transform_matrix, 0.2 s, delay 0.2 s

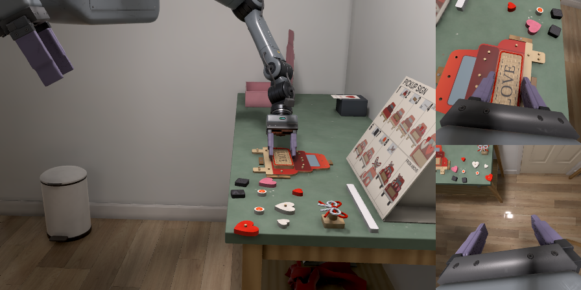R 353 -401 361, 32 30 -90, 70 -71 1, 94. L 374 340 29, 34 -54 -77, -85 -53 0, 57. Camera 953 -817 456, -55 78 -30, 82 58 0
right matrix: 0.635 0.704 0.319 0.353 0.637 -0.710 0.299 -0.401 0.437 0.013 -0.899 0.361; gripper: 0.094
left matrix: 0.406 -0.848 0.341 0.374 -0.651 -0.530 -0.543 0.340 0.641 -0.001 -0.767 0.029; gripper: 0.057

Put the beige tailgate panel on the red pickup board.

right matrix: 0.634 0.704 0.318 0.353 0.638 -0.710 0.300 -0.401 0.437 0.013 -0.899 0.361
left matrix: 0.406 -0.848 0.341 0.373 -0.651 -0.530 -0.544 0.340 0.642 -0.002 -0.767 0.027; gripper: 0.072
